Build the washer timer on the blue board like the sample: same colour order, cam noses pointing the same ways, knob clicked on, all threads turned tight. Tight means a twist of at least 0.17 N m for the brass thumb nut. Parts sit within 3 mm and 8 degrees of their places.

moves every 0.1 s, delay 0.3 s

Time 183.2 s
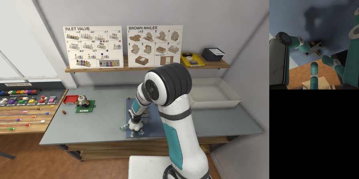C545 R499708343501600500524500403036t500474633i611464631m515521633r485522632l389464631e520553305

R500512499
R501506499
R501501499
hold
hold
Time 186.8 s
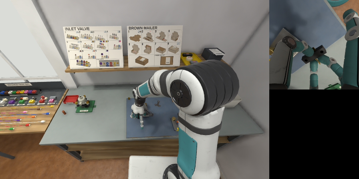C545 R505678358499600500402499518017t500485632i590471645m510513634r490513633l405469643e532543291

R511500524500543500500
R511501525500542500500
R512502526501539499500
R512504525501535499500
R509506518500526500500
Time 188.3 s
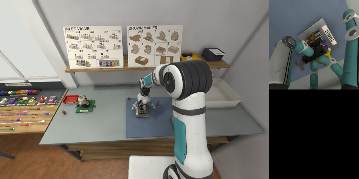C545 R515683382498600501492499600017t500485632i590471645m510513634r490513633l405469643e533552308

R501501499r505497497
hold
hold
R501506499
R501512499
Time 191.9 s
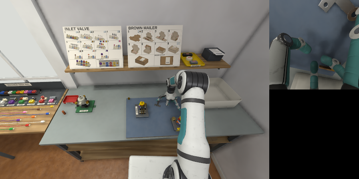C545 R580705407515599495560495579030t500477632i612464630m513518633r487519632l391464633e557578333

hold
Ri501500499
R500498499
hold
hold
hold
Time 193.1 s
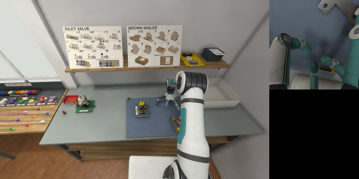C545 R580709407515599495560495580030t500477632i611464631m513518633r487519632l390465632e557581334

R505499497
R509500496
R511500495i502499498
R512499495i502499498
R512499495i502499498
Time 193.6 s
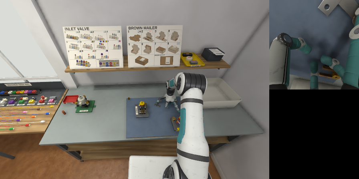C545 R580711407514599495560495580030t500477632i612464630m513518633r487519632l390465632e558582335

R510499495i502499498
R506499497i502499498
R502499498
Ri497501502
Ri497501503
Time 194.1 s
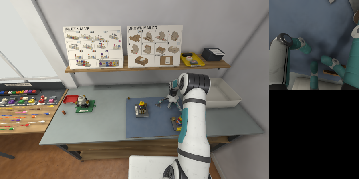C545 R586712405514599495560495580030t500477632i615463627m513518633r487519632l390465632e561581334

R499498499t500498500m501502499r499501500
R494493499t500495500m503504499r497504500
R484488500500500501500t500492500i497501503m505506500r495506500
R467490500502500504500i499501501
R453495500503500507500
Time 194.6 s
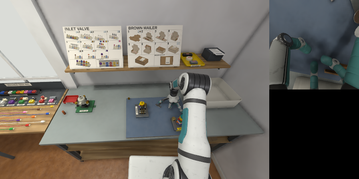C545 R586711404514599495560495580030t500477632i615463627m513519633r487519632l390465632e561581334

R448498500503500508500
R451499500502500508500m500501500
R461499499502500506500i500499500
R474499499
R487499499501500502500
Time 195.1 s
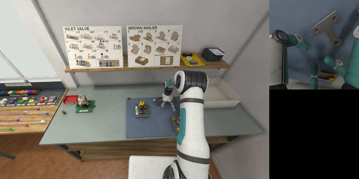C545 R567708405506600498561498579045t500469632i612464629m518524633r482524632l390465632e554576332

hold
hold
hold
hold
hold
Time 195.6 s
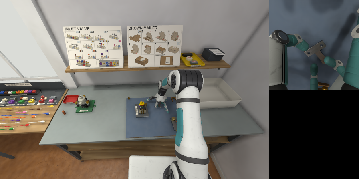C545 R555708405500600500561500579046t500469632i613463629m518525633r482525632l390465632e550575331

R501507499
R501514499499500500500
R500515499
R500512500
hold
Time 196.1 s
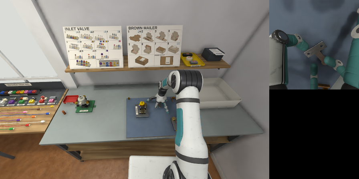C545 R555710405500600500561500579046t500469632i613463629m518525633r482525632l390465632e550575332

R501501498
hold
hold
Rm499498500r501499500
Rt500504500m497496500r503496500
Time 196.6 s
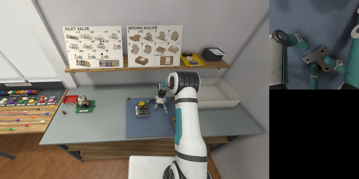C545 R555715405500600499561500579046t500469632i613463629m518525633r482525632l390465632e550579334

Rm497496500
Rt500503500m497496500r503496500
Rt500503500m497496500r503496500
Rt500505500m497496500r503496500
Rm500500499r501499500
Rt500504500m500501499r500501500
Rt500504500
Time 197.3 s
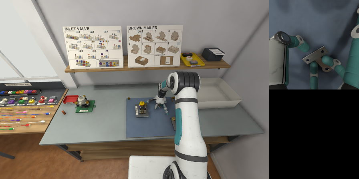C545 R555715405500600499561500579035t500473632i613463629m515520633r485520632l390465632e550579334

Rt500504500
Rt500504500
Rt500504500
Rt500504500
Rt500504500
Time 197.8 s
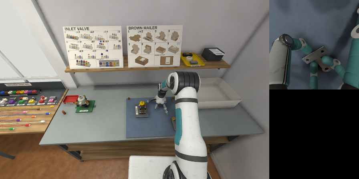C545 R555715405500600499561500579030t500480632i613463629m515520632r485520633l390465632e550579334

Rt500504500
Rt500505500
Rt500505500
Rt500500499r501499499l497499497
Rt500501498i498501502m498497499r503496498l499499499
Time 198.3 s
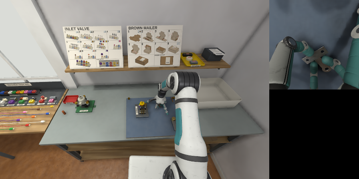C545 R555715405500600499561500579026t500487632i613463629m515520632r485520633l390465632e550579334

Rt500502497i494502505m497496498r503495497l503501502
R500498499i494502505l505502504
R500494499i494502505m498498498l506502505
R501487499500499500500t500502499i494502505m498498499r503497498
R501478499501498500500i494502505
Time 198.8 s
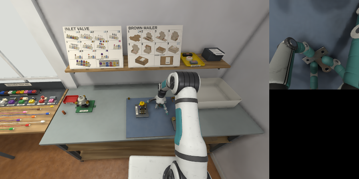C545 R555715405500600499561500579025t500488632i609464632m515520633r485520633l393465634e550579334

R500469499501497500500i494502504l499499499
R497458498500492500500t500502498i498501502
R493449495500487500500t500503498i499501501m497498498
R486446490500484500500i497501502r503496498l500501500
R478450485500482500500i499501501r503496497l500501500
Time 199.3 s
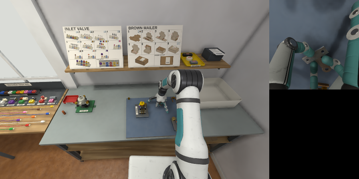C545 R555706405500600500559500581025t500488632i601467639m515520633r485520633l398467638e550573330

R468461480499480500500t500503497i499500501l501500500
R461473475499479500500i499500501
R456485472500480501500i500500499l499499499
R454494470500481501500
R455500470500483500500
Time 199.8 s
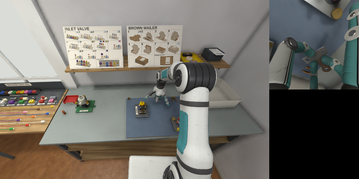C545 R542680398501600500528500596025t500488632i600468640m515520633r485519633l402468642e543555314

R458504472499486500500
R468507479500490501500t500503499
R480509487500494501500t500502499r502497498l495499497
R492506493i506498496m497499498l494499496
Ri507498495l494498496
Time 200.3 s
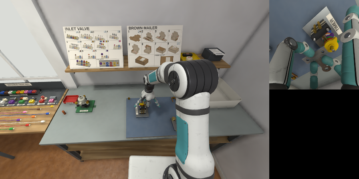C545 R521678384501600500498500600025t500487632i596469643m515520633r485519633l404468643e535551307

Ri507498495l495498497
hold
hold
hold
R500501499500498499500
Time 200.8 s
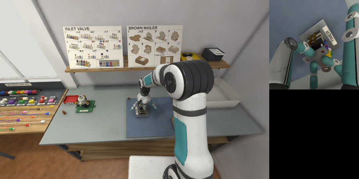C545 R515681381500600500493500600025t500487633i599468641m514520633r485519633l399467639e533551306

R500503500499497499500
R500503500
R501502499
R501501499
R501501499
R501501499
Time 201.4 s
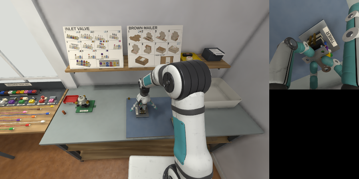C545 R515683381501600499490501600025t500487633i599468640m514520632r485519633l399467639e533552308

R501502499
hold
hold
R501499499
hold
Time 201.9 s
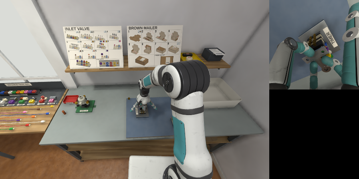C545 R515684381501600499490501600025t500487633i600468640m514520632r485519633l399467639e532552308

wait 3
R502499499
hold
Ri504499497m498499499r503497497
hold
hold
R501501499
R501503499
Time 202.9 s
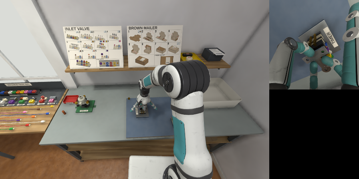C545 R515684381501600499490501600025t500487633i600468640m514520633r485519633l399467639e533552308

R501504499
R501504499
R501504499t500503498i502499498r504497497
R501504499i501499499m497498498r504496497l499500499
R501502499l501500500
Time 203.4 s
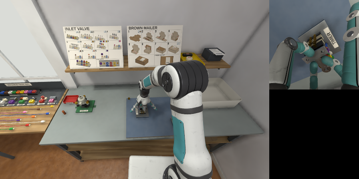C545 R515686381501600499490501600025t500487633i601468640m514520633r485519633l399467639e532553309

Ri501500499
hold
Rl498500498
Ri503499498m498498499r503497498
Rt500501499i502499499m499499499r501499499l498499499
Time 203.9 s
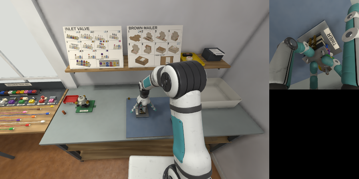C545 R515688381501600499490501600025t500487633i598468641m514520633r485519633l403468642e532554310

R501498499t500499500m500501500r500501500l498499499
Rr499501500
R501496499t500498500m501501500
R504486500t500498500m501502500r499501500
R510477502500499500500t500494500i505498497m502503500r498503500l495498496
R528479509500496501500t500488500i508497494m504505501r497506500l494498495
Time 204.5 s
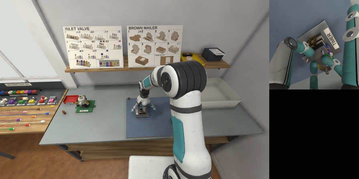C545 R515687381501600499490501600026t500487632i598468642m514520633r485520633l403468642e532554310

R546488517500492503500t500487500i509497493m505506503r496506502l489497492
R555500522501491503500i506498495m503504501r498504501
R556509523501490503500i504499496m501501499r500501499l492498494
R553516523501489503500i504499497m499499498r501499499l492497493
R551521523501488503500i505499496m499498499l496499496
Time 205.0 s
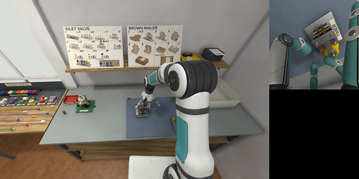C545 R526679385499600499484501599042t500475632i604466637m518525634r482525633l401467640e538551309

R547525525502488504500m499498499r501498499l495498495
R544528528502488504500i504499497m498498500r502498500
R539530532502488503500i504498496m498498500
R533531536503488503500i504498496
R524527541503489503500
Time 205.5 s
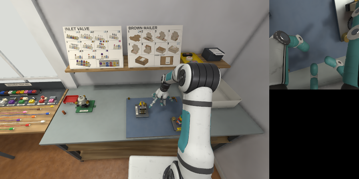C545 R553689399492600500464497593045t500471632i608465634m518525633r482525633l390464632e551561320

R516522543502491503500
R508513537502494502500
R502505526
R499499513
R499498503501500500500
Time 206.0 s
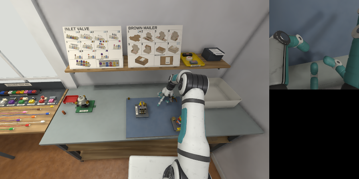C545 R569704419485599500446492584041t500471632i613463629m517523633r483523633l388463629e561585336

hold
R500499499
hold
hold
R500499499
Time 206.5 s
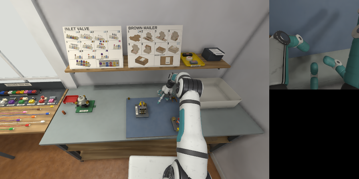C545 R569706427484599501444490582041t500471632i613463629m517523633r483523633l388463629e561592339

R499499500
hold
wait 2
R502504499498499500500
R503510499496499499500
R503511499496500499500
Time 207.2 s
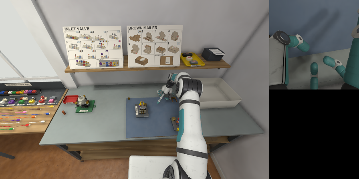C545 R569706427484599501444490582041t500471632i613463629m517523633r483523633l388463629e561593339

R501508499497500500500
R501504498
R501501497
R500499493
R500499489
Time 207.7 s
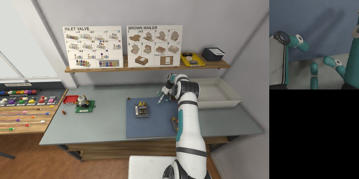C545 R570710427485599496443495582041t500471632i613463629m517523633r483523633l388463629e561599341

R501498486
R501499484
R501499483
R501499483
R501499483
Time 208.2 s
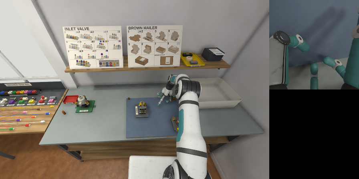C545 R570710423485599496444495582041t500471632i613463629m517523633r483523633l387463629e562595340

R500499483
R500499483
R501499483
R501500483l502500503
R500500484
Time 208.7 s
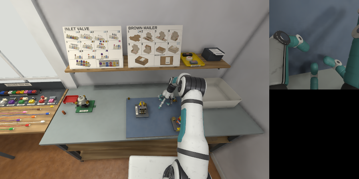C545 R570710413485599496443495582041t500471632i613463629m517523633r483523633l385463627e562586336

R500500485l504501504
R501499487l503500503
R500500491
R500500496
Rl503501503
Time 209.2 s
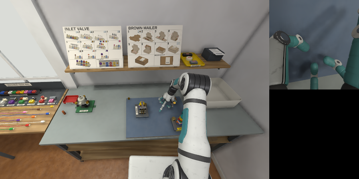C545 R570710406486599496443495582041t500471632i613463629m517523633r483523633l385463627e562581333

R500499500500500500500
hold
R500499499l503501503
hold
R500498499t500502500m499498500r501498500l501501501
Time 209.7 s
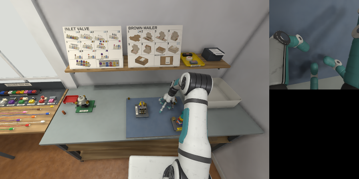C545 R570710404486599496443495582041t500471632i613463629m517523633r483523633l387463629e562580333

R500493499t500502499m499499499r501498499
R501486499t500504498i497501503m498497498r502497498l502501502
R502482500500503500500t500504498i494502505m498497498r502497498l505501504
R505483500499508500500i494502505l506502505
R510490501497521498500t500499501i502499498m501500501r500500501l496499496
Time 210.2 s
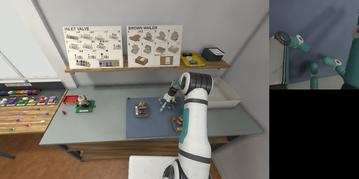C545 R570709404486599496443495582039t500473632i613463629m516522633r484522633l389464631e562580333

R515496503496535497500t500498502m501501502
R516499504495543496500
R516500503495546496500i502500498
R515500502496547496500
R514499503496548495500
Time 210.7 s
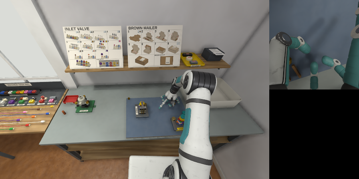C545 R574703405487599496471500596034t500475632i611464631m515520632r485520632l390464632e563577331

R512500503497548496500
R512501502497548496500
R513500502498548496500
R513500503498548496500
R514502503499548497500
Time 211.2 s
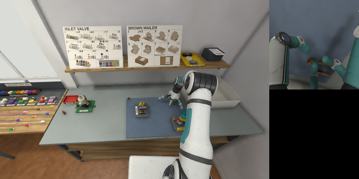C545 R582704408492600498555506583035t500474632i612464629m515521633r485520632l387464629e565579331

R514503502499547497500
R514503502500545497500
R513504503500541497500
R510506502500531498500
R506506500500520498500
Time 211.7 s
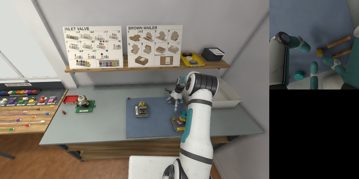C545 R589705409497600499600503509035t500474632i613464629m515521633r485520632l387464629e567581332

R503503499501510499500
hold
hold
R500499500500500500500
hold
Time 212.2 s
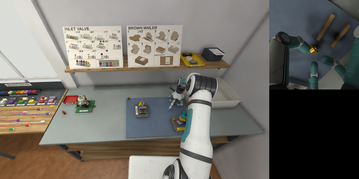C545 R594708410500600500592500460035t500474632i613464629m515521633r485520632l387464629e569584333

hold
R499506498500498500500
R498513498500497500500
R499515499
R500512499
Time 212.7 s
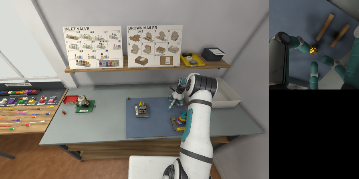C545 R594708411500600500591500459035t500474632i613464629m515521633r485520632l387464629e569584333

R500507499
hold
hold
R500498499
hold
